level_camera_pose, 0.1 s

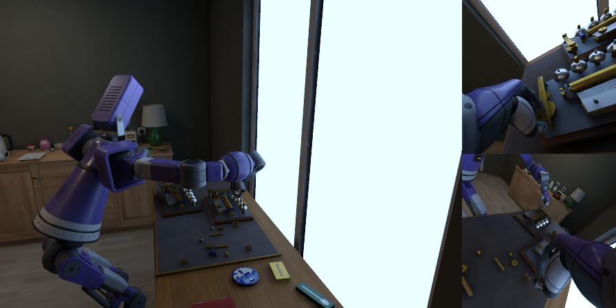R 29 543 1221, 0 100 0, -57 0 82, 0, tips 17 40 106, 20 51 107, 6 43 68, -10 41 61. L -420 645 1664, 2 100 0, -82 2 -57, 17, tips 15 -28 124, 25 -60 126, 6 -61 125, -10 -43 55. Base. Camera 748, 0 27 96, 100 0 0
R507636555500600500443500582000t500500500i500500500m500500500r500500500 L395661666502600500418502443017t500500500i500500500m500500500r500500500 B500500500

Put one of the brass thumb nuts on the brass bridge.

Rt500501499i501498499 L395662666502600501418502443003t502485496i498509497m500507497
